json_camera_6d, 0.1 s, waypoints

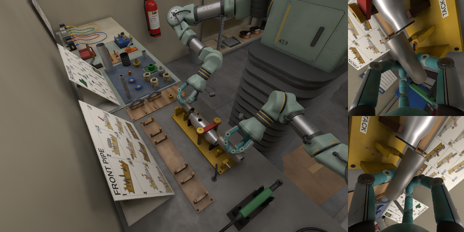R 44 -65 818, -57 78 25, -61 -20 -76, 25, tips 0 -34 147, 7 12 139, -6 13 139. L 213 128 640, -62 72 31, 61 19 77, 26, tips 0 34 146, 7 -13 140, -6 -13 139. Base. Camera 687, -7 -64 -76
{"right": {"position": [0.044, -0.065, 0.818], "rotation": [0.547, 0.590, -0.594, -0.614, -0.201, -0.764], "gripper": 0.025, "thumb": [0.000, -0.034, 0.147], "index": [0.007, 0.012, 0.139], "middle": [-0.006, 0.013, 0.139]}, "left": {"position": [0.213, 0.128, 0.640], "rotation": [-0.498, -0.666, 0.556, 0.607, 0.191, 0.771], "gripper": 0.026, "thumb": [0.000, 0.034, 0.146], "index": [0.007, -0.013, 0.140], "middle": [-0.006, -0.013, 0.139]}, "base": [0.000, 0.000, 0.000]}

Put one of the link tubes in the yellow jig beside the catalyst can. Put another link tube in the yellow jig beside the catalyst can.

{"right": {"position": [0.046, -0.057, 0.827], "rotation": [0.547, 0.590, -0.594, -0.614, -0.201, -0.764], "gripper": 0.011, "thumb": [0.000, -0.003, 0.134], "index": [-0.002, -0.002, 0.130], "middle": [0.003, -0.005, 0.129]}, "left": {"position": [0.213, 0.138, 0.649], "rotation": [-0.493, -0.669, 0.556, 0.611, 0.189, 0.769], "gripper": 0.012, "thumb": [0.000, 0.003, 0.133], "index": [-0.003, 0.004, 0.131], "middle": [0.003, 0.004, 0.130]}, "base": [0.000, 0.000, -0.001]}
